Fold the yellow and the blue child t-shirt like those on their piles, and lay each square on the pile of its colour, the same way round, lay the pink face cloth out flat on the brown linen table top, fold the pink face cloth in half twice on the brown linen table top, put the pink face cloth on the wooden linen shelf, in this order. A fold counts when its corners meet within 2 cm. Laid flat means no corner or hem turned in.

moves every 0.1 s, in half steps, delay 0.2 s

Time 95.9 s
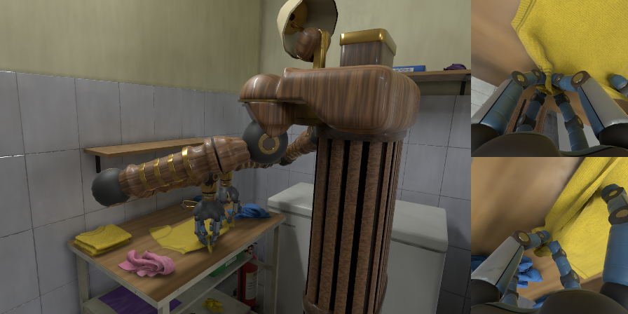C511 R493642579504600506419500559002t500487681i616500677m500509681r384500677e574570637 L476642524500600499435501576008t500514679i516500680m500487681r485499679e415562440

R498480507498500501500 L491478505501500502500
R498478507497500502500 L491476505
R498476507497500502500 L488472504
R498472507497502502500m500485492 L485468507
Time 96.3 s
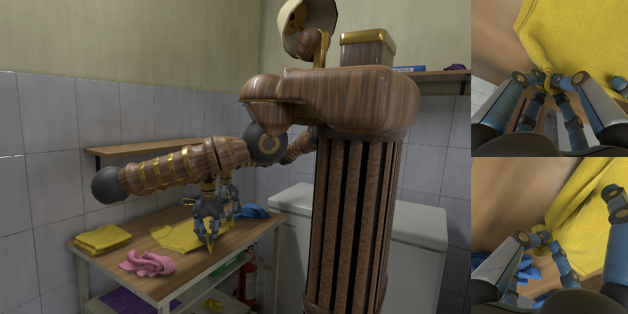C511 R493638580503600505419500559002t500487681i616500677m500509681r384500677e575568638 L474639525500600500435500576008t500514679i516499680m500486681r485499679e414559440

R496470508497502502500e503484508 L485468507
R495470509497500502500 L485468507
R495470509497500502500 L485468507
R496472508 L485466507
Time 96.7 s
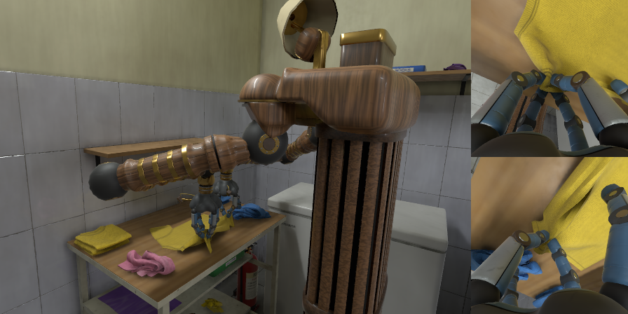C511 R492634582502600502420500559001t500486681i616500677m500507680r384500677e577566639 L471634526500600500435500576009t500513678i516498680m499485682r485498679e413556440

R497476505498500501500 L487470506
R497482502498500501500 L488476504501500502500
R498488501 L492482503
L496488501
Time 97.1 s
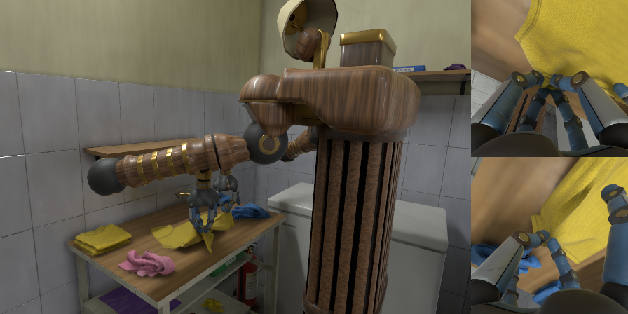C511 R491629583501600500420501559000t500486681i616500677m500506680r384500677e578564640 L469629527500600500435500576005t500512678i515498679m497487681r486498678e413553440

hold
hold
hold
hold
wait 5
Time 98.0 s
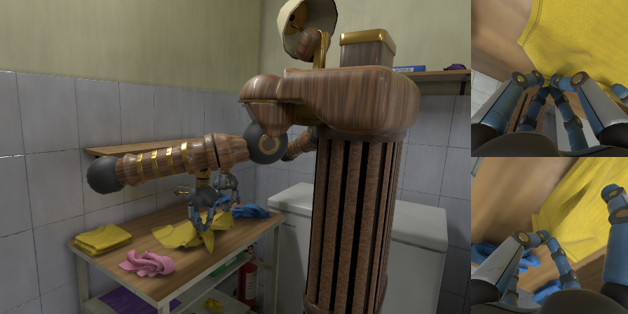C511 R491628583501600500420501559000t500486681i616500677m501506680r384500677e578564640 L469628527500600500435500576005t500512678i515498679m497487681r486498678e412553440

hold
R498500501 L497496500
R495506504 L499500498
R494510505501500502500 L499502498
R494514505 L499506498
R494516505 L500508497
R494518505 L500510497
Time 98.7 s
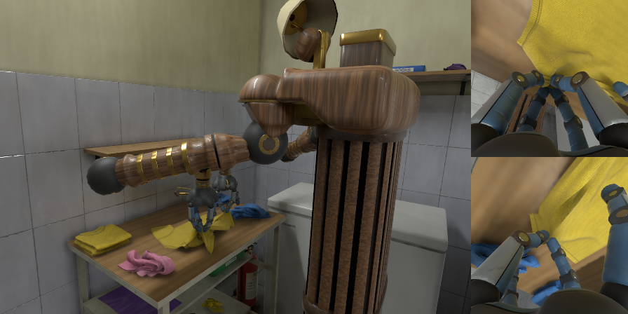C511 R490631584500600500420500559000t500486681i616500677m500506680r384500677e578566639 L469630527500600500435500576005t500512678i515499679m497488680r486498678e413554440

R492520503 L499512496
R492520503 L501512494
R492520506 L502514496
R492520506e496502498 L502514496
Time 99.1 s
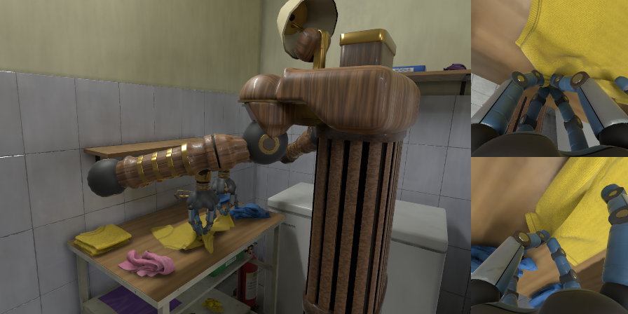C511 R488635586500600500420500559000t500486681i616500677m500506680r384500677e577568639 L469633527500600500435500576004t500512678i515499679m498488680r486498678e413555439

R491520505 L502514496
R491518505 L503514495
R492516503 L503512495
R494516505 L502510496
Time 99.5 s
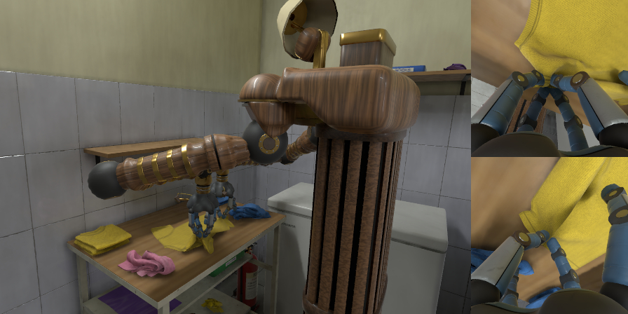C511 R486640587500600500420500559000t500486681i616500677m500506680r384500677e576569638 L469636526500600500435500576004t500512678i515499679m498489680r486498678e414557439

R494514505 L503510498
R495510504 L503508498
R498504501501500502500
hold
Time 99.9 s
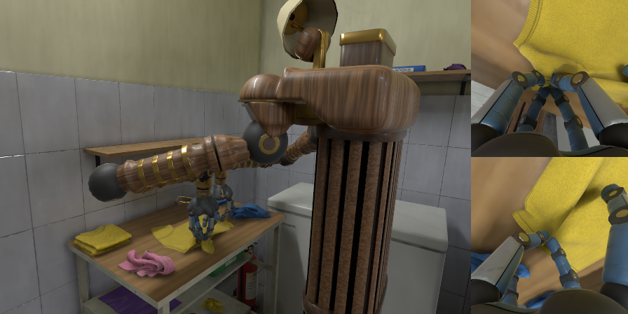C511 R484644588500600500420500559000t500486681i616500677m500506680r384500677e576570637 L470639526500600500435500576004t500512678i515500679m498489680r486498678e414558439

L500498497
hold
hold
R498498501
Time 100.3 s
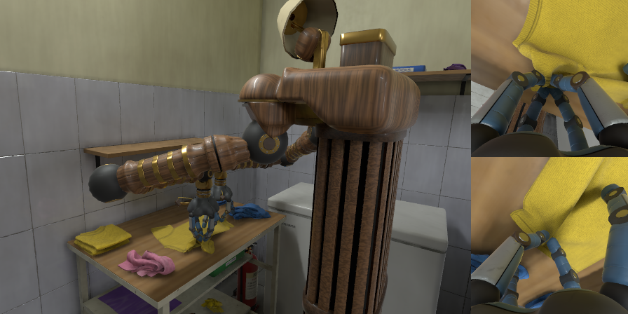C511 R484644589499600500420499559000t500486681i616500677m500506680r384500677e576570637 L469639526500600500435499576004t500512678i515500679m498489680r486498678e414558439

R495500504
R494500505
R492500503500498500500
R492500503
R495500504500500500500
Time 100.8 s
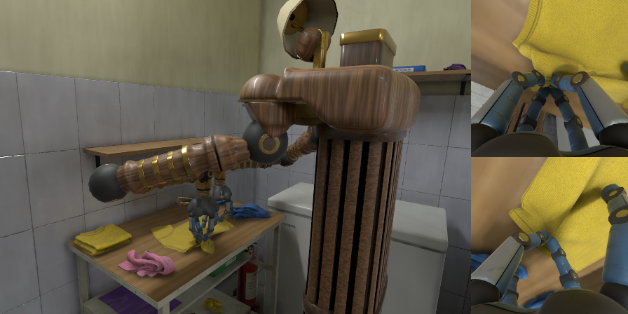C511 R483644589500600500419500559000t500486681i616500677m500506680r384500677e575570637 L469639526500600500435499576004t500512678i515500679m498489680r486498678e414558439

R497498502
hold
hold
R497498502
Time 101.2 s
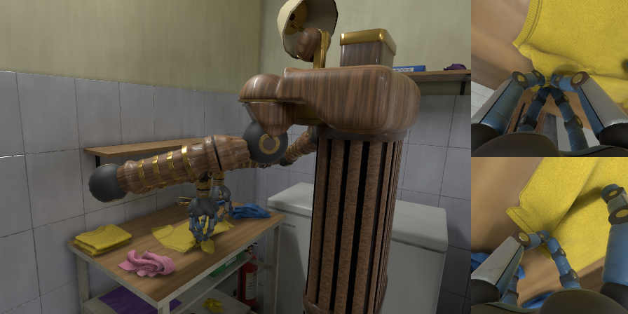C511 R482645590500600500419500559000t500486681i616500677m500506680r384500677e575570637 L469639526500600500435499576004t500512678i515500679m498489680r486498678e414558439

R494498505
R492498506
R492498506
R492498506
